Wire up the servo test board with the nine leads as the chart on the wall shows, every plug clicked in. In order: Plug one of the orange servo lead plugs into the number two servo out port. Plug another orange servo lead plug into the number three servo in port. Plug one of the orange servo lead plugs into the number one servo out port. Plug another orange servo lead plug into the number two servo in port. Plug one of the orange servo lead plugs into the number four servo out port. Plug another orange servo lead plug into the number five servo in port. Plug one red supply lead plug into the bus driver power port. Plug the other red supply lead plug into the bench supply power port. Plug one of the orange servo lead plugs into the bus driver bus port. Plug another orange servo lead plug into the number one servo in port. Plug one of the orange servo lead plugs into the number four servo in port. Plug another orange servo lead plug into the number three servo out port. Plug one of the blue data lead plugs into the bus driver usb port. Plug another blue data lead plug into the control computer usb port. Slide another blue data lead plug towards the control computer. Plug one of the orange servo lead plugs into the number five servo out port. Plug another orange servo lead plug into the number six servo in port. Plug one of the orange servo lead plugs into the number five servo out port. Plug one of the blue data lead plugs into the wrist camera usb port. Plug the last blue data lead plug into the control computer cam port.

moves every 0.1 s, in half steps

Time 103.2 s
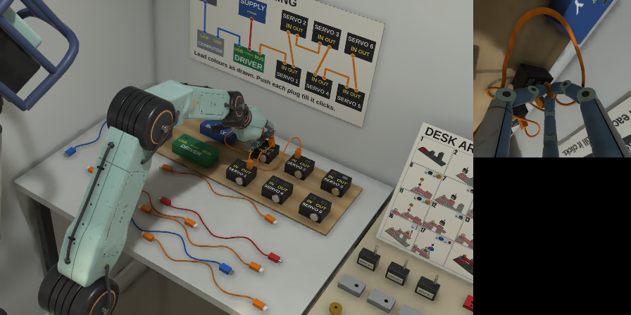C540 R531771599544572554536431563013t500480643i514498644m491500643e463689500

R503506502
R503488502
R503478502
R501476498
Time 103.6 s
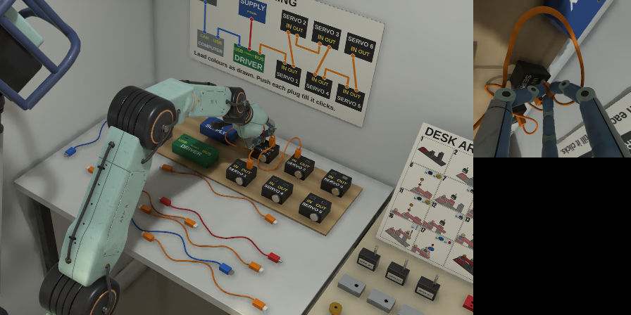C540 R531769599543573552537433564014t500480643i514495643m490497643e462688499

R500484500
hold
hold
hold
hold
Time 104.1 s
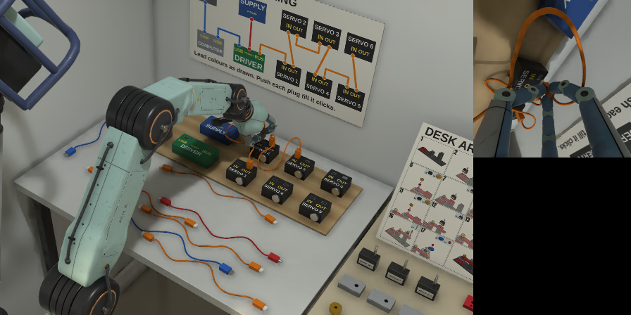C540 R531767599543573553537433564014t500480643i513495643m490497643e462688499

R499506497510496506500
R501512498522494511500
R505510496517498506500
R504508498
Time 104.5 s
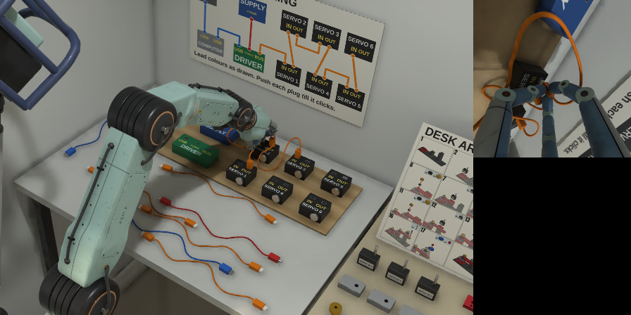C540 R532768599539569561539428558014t500480643i513495643m490497643e463687497

R500508500502500501500
R499512502
R500512500
R499512502
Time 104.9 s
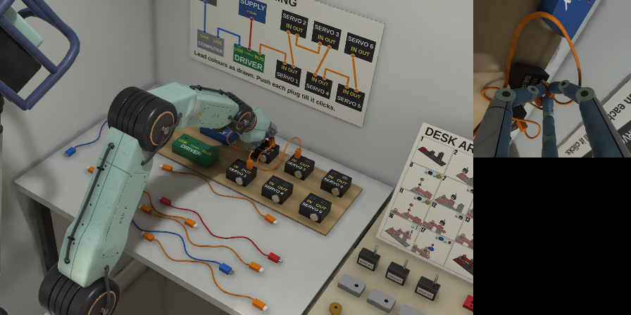C540 R532769599539569561539427557014t500480643i514495643m491497643e463688498

R499512502
hold
hold
R499516502
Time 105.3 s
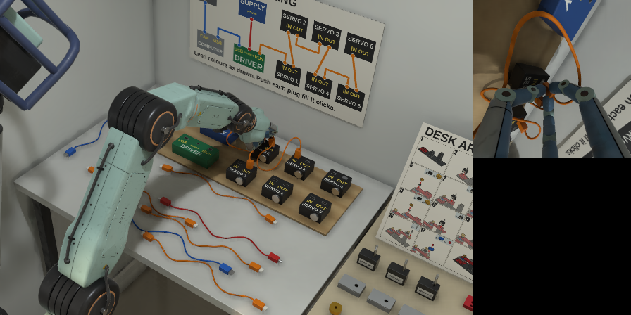C540 R532770599539569562538427557013t500480643i514495643m491498643e463688498

R500520500
R500524500
R499526502
R499526502
